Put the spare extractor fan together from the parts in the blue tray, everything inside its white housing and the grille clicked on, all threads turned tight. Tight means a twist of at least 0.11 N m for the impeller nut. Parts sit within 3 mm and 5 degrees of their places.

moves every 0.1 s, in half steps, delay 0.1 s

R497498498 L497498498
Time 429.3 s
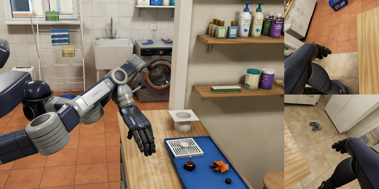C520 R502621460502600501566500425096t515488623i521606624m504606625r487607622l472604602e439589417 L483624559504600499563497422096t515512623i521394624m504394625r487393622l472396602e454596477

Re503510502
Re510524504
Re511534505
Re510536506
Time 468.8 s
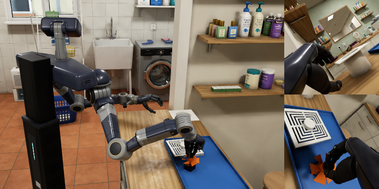C520 R562676529500600501565499576016t515528625i524558625m506561625r490543556l478541551e479664513 L529675653578558477445582516054t515487624i521419625m504419625r488418622l473416609e398676669

R498500499499602502500e510564599
R497500498499602502500
R497502498499602502500
R497502498500602500500
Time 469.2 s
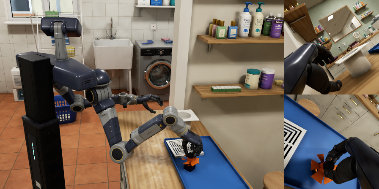C520 R562676528500600501600500499016t515528625i524558625m506561625r490543556l478541551e480677532 L529675654578558477445582516054t515487624i521419625m504419625r488418622l473416609e398676669

R496500500500600500500
R496500500499600502500
R498502499499602502500
R497500501499592502500
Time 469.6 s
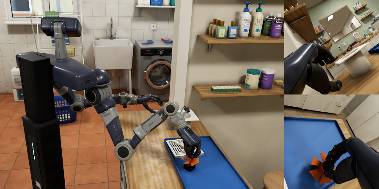C520 R562676528501600501578500437016t515528625i524558625m506561625r490543556l478541551e486678539 L529675653578558477445582516054t515487624i521419625m504419625r488418622l473416609e398676669

R496500500499570502500e544482531
R496498500500554500500e537492564
R497498501500546500500e534494591
R497500501499544502500t503520494i498492497e532488594
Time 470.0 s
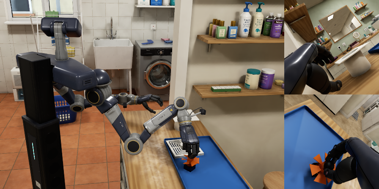C520 R562676527501600500522500402016t515528625i524558625m506561625r490543556l478541551e495675548 L529675653578558477445582516054t515487624i521419625m504419625r488418622l473416609e398676669

R496500500499556502500e540472597
R496500500500570500500e546454598
R496500502499562502500e541448581
R496500502499544502500e529456554
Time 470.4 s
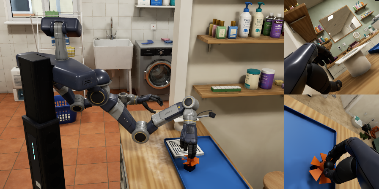C520 R562676527501600500478501402016t516528625i524559625m506560625r490543556l478541551e504669569 L529675654578558477445582516054t515487624i521419625m504419625r488418622l473416609e398676669

R496500502500524500500
R499500502500508500500
hold
hold
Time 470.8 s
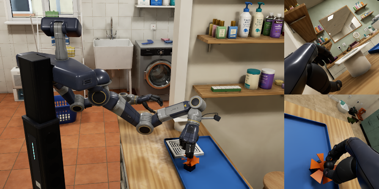C520 R561676528500600500458500409016t517528625i524559625m506560625r490543556l478541551e508662576 L529675653578558477445582516054t515487624i521419625m504419625r488418622l473416609e398676669

R498482515500494500500e503490521 L509500494500502500500t500497500i500503500m500502500r500503500l500503500
R498462532500488500500e505482541 L520502487t500494500i500505500m500505500r500505500l500506500
R502452553499472497500t500520494m499490496e496480559 L525502483500502500500i500505500r500505500
R502452568501458498500e483482575 L524500485t500496500i500505500m500505500r500505500l500505500
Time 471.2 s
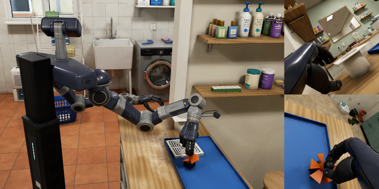C520 R562673531499600500462500408016t517528625i524559625m506560625r490543556l478541551e509661581 L531675652578558476445582517050t515485624i521421625m504420625r488421622l473419609e401675668

R500456578500450500500e473482583 L521500485501502498500t500496500i500505500m500505500r500505500l500504500
R500462581500446500500e468482584 L523500486
R501468579500446500500e462480578 L526498486498502499500t499500500i500501500m499500500l500502500
R503472578499446502500e462490559 L526500486t500491498i500505499m500502499r500501500
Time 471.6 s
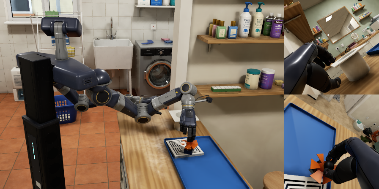C520 R563664548500600500498500400016t516528625i524559625m506561626r490543556l478541551e503657598 L537676649578557475445582518038t515480624i521427625m504427625r488427622l473425609e407673665

R501474577500444500500e465502539 L525498487t500498500i500501500m500501500
R501476577500444500500e468506527 L525498487t501493499i500504499m500503499
R501476577500446500500e470504524 L523496491t500503501i500498501m500499501
R500478574500446500500 L519498493m500500501
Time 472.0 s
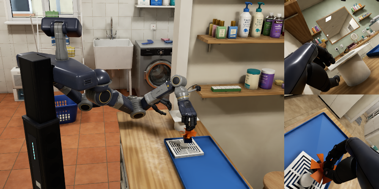C520 R564659565499600500540500408016t516528625i524559625m506561626r490543556l478541551e495656609 L544676646578557474446582518032t515476624i521430625m504428625r488427622l473425609e414670662

R500478574500444500500 L510498495
R501480577500444500500
R501480577501446498500
R500482574501446498500t499520494
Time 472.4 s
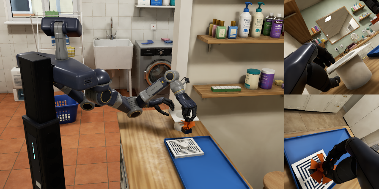C520 R565655582499600499575500433016t516528625i524559625m506561626r490543556l478541551e490657613 L547676645578557474446582518035t515478624i521428626m504428626r488427622l473425609e417668660

R500482574500444500500
R500482574502444501500
R502484575502446501500
R500486574500446500500
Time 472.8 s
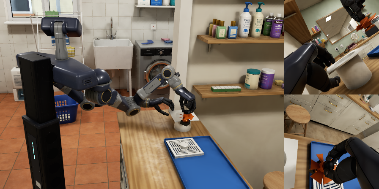C520 R566652599499600499596500471016t515529625i524559625m506561626r490543556l478541551e487655616 L547676645578557474446582518035t515478624i521428626m504428626r488427622l473425609e417668660

R499486575501444498500
R501486577501444498500e501480513
R502488575500446500500e503478514
R500490574500448500500e505478510
